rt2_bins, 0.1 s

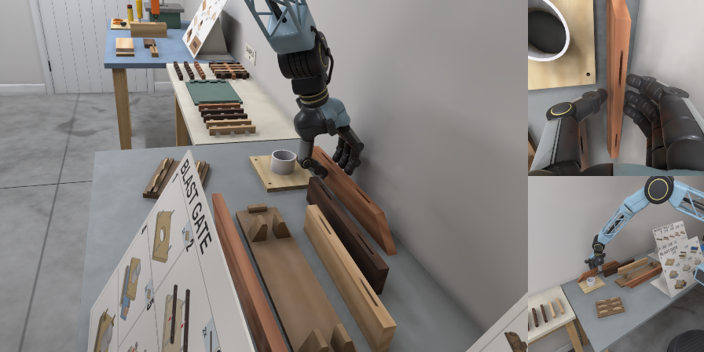R 729 597 865, 38 9 -92, 90 20 39, 28, tips 0 -26 175, 30 25 178, 0 25 178, -30 25 178. Camera 454 -214 1305, 12 86 -50, 99 -10 8

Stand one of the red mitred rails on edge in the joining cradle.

0 129 125 128 128 128 128 208 128 128 128 128 128 128 128 128 128 128 128 128
